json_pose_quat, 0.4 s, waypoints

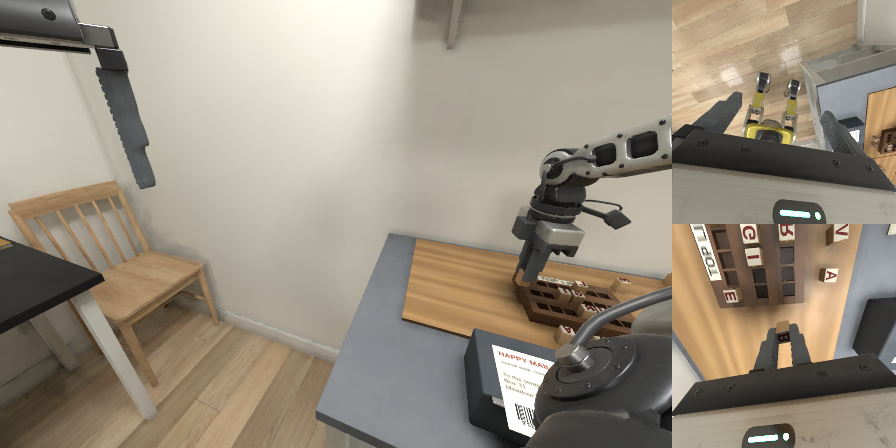R 183 -603 101, 0 0 -100, -64 77 0, 17. L 341 5 356, 0 0 -100, 0 -100 0, 110. Base. Camera 112 -57 397, 71 -56 -43, -62 -78 0
{"right": {"position": [0.183, -0.603, 0.101], "rotation": [0.001, -0.339, 0.941, 0.002], "gripper": 0.017}, "left": {"position": [0.341, 0.005, 0.356], "rotation": [0.001, 1.000, 0.000, 0.000], "gripper": 0.110}, "base": [0.000, 0.000, 0.000]}

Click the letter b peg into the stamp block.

{"right": {"position": [0.088, -0.731, 0.096], "rotation": [-0.001, -0.276, 0.961, 0.001], "gripper": 0.009}, "left": {"rotation": [0.000, 1.000, 0.000, 0.000]}}
